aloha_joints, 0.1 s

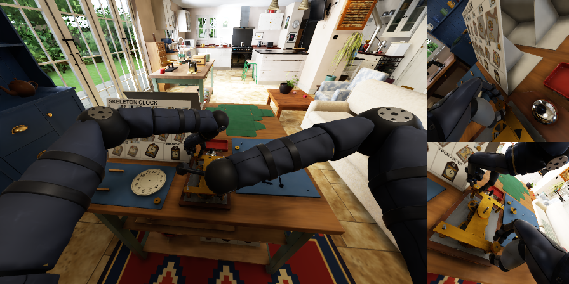R joints 105 15 -104 122 64 -91 120, 437 -5 84, 0 0 -100, 98 -19 0, 28, tips 15 25 124, 24 68 125, 6 69 125, -10 40 66, -22 39 60. L joints 102 10 -111 73 80 -102 133, 613 113 84, 1 0 -100, -28 -96 -1, 17, tips 15 -31 124, 24 -62 125, 6 -62 124, -10 -43 56, -22 -42 51. Torso joints 577. Base. Camera 137 6 510, 80 5 -60, 6 -100 0
[1.785, 0.173, -1.939, 1.266, 1.398, -1.772, 2.315, 0.17, 0.015, -0.031, 0.124, 0.024, -0.062, 0.125, 0.006, -0.062, 0.124, -0.010, -0.043, 0.056, -0.022, -0.042, 0.051, 1.834, 0.270, -1.823, 2.134, 1.116, -1.589, 2.088, 0.29, 0.015, 0.025, 0.124, 0.024, 0.068, 0.125, 0.006, 0.069, 0.125, -0.010, 0.040, 0.066, -0.022, 0.039, 0.060, 0.577, 0.000, 0.000, 0.000]

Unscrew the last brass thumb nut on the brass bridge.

[1.786, 0.175, -1.939, 1.270, 1.395, -1.768, 2.309, 0.18, 0.015, -0.030, 0.123, 0.024, -0.064, 0.125, 0.006, -0.063, 0.124, -0.010, -0.043, 0.056, -0.021, -0.041, 0.052, 1.834, 0.276, -1.824, 2.138, 1.113, -1.584, 2.078, 0.21, 0.015, 0.029, 0.124, 0.024, 0.064, 0.125, 0.006, 0.065, 0.125, -0.010, 0.040, 0.066, -0.022, 0.039, 0.060, 0.577, 0.000, 0.000, 0.000]
